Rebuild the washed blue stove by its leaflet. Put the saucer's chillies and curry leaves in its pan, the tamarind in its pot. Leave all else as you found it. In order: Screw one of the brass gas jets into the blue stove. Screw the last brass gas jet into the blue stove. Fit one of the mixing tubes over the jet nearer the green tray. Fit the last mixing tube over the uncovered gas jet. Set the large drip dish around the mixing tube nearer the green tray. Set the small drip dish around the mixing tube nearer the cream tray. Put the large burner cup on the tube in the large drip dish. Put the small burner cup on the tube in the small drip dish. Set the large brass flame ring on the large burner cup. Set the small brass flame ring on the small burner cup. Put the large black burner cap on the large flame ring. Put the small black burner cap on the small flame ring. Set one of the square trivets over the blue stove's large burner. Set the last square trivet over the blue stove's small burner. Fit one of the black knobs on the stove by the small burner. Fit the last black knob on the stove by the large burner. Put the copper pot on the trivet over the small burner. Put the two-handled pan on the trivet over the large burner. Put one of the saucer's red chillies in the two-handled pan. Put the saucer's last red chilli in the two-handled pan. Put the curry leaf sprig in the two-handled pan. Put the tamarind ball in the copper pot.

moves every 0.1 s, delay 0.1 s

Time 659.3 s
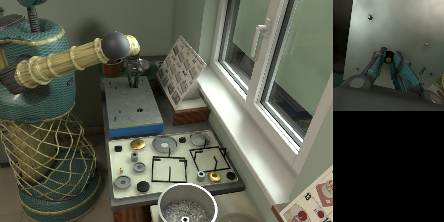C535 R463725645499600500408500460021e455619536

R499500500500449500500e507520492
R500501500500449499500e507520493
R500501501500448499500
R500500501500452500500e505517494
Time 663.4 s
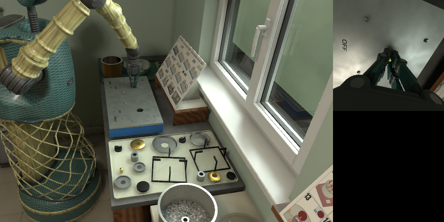C535 R463726645499600500598501522006e427579573

hold
hold
R500500501500476499515
R499500501500454499500e521517471
R499500500500446500500
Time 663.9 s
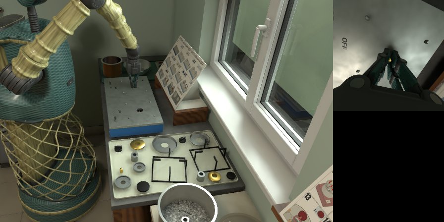C535 R463726645500600500590500544018e431582568

R501500499500446500500e526525464
R500499500500446500500
R500500500500446500500e523528469
R500500500501446499500
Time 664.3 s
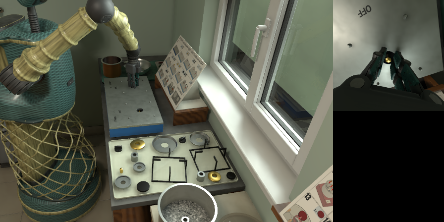C535 R463726645499600500540500591022e439590557

R500500500501446499500e520529473
R500500500500446499500
R500501500500445500500e517529479
R500500500500446500500e515529481
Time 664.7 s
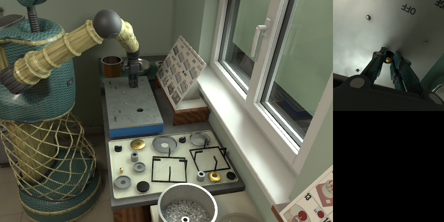C535 R463726645500600500453499588022e449605544

R500500500500445499500e513528483
R500500500500446499500
R499500500500446499500e510524487
R499500500500446500500
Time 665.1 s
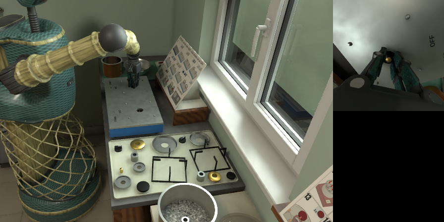C535 R463726645499600500404499528022e454616537

R500501499500445500500e509523489
R501500500500446499500e508522489
R500500500501446499500e507522491
R499500500500446500500e506519492
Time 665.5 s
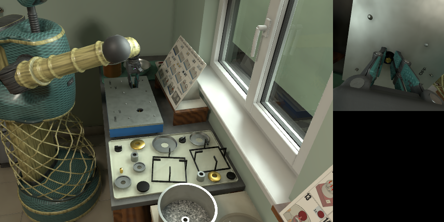C535 R463726645500600500414500450022e458625533

R500500500500446500500e506519494
R500500501500447499500e505517494
R500500500501448499500e504516494
R500500500501448499500e504516494
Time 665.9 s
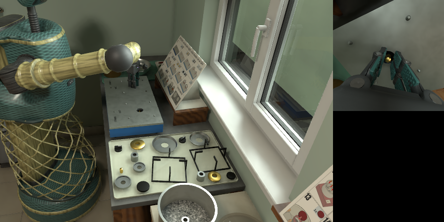C535 R463726645499600500466500406022e459631531

R500500500500447499500e504516495
R499501500500448500500e503514497
R500500500500450500500e503514497
R500500500500464499500
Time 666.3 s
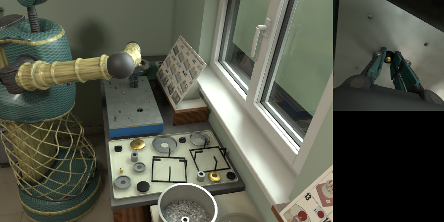C535 R463726645499600500542500409022e461638529

R500500500500484499500
hold
R500500501500500500485
R500500500
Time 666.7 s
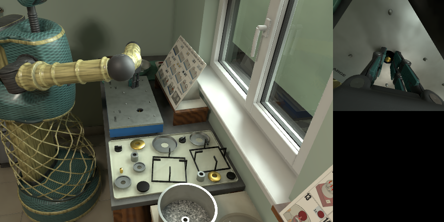C535 R463726645500600500569500427022e461640528

hold
hold
hold
hold
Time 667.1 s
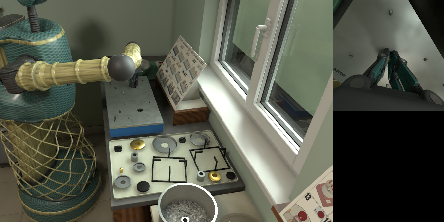C535 R463726645500600500569500427007e462640528

R500499499500521501497e499497501
R500499499500543501500e498491502
R500499499499552501500e497487504
R500499499499552500500e496483505
